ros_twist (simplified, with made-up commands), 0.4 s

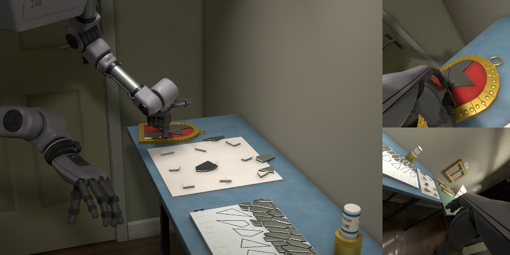R 331 -243 971, 25 -33 -91, 96 -1 27, 96, tips 15 -12 123, 26 105 124, 5 106 125, -16 106 122, -40 102 103. L 65 508 812, -1 1 -100, 65 -76 -1, 26, tips 15 -19 109, 23 -75 110, 5 -45 63, -12 -43 56, -28 -40 51. Base. Camera 906 -954 1539, -41 83 -38, 90 45 -1

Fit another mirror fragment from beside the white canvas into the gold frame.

right_twist: {linear: {x: 0.000, y: 0.000, z: 0.000}, angular: {x: 0.00, y: 0.00, z: 0.00}}
right_gripper: {position: 0.096}
right_thumb: {thumb_x: 0.000, thumb_y: 0.000, thumb_z: 0.000}
right_index: {index_x: 0.000, index_y: 0.000, index_z: 0.000}
right_middle: {middle_x: 0.000, middle_y: 0.000, middle_z: 0.000}
right_ring: {ring_x: 0.000, ring_y: 0.000, ring_z: 0.000}
right_little: {little_x: 0.000, little_y: 0.000, little_z: 0.000}
left_twist: {linear: {x: -0.001, y: 0.000, z: 0.003}, angular: {x: -0.01, y: 0.02, z: 0.00}}
left_gripper: {position: 0.029}
left_thumb: {thumb_x: -0.006, thumb_y: 0.030, thumb_z: 0.005}
left_index: {index_x: 0.003, index_y: -0.028, index_z: 0.007}
left_middle: {middle_x: 0.000, middle_y: 0.000, middle_z: 0.000}
left_ring: {ring_x: 0.000, ring_y: 0.000, ring_z: 0.003}
left_little: {little_x: 0.000, little_y: 0.000, little_z: 0.000}
cmd_vel: {linear: {x: 0.000, y: 0.000}, angular: {z: 0.000}}
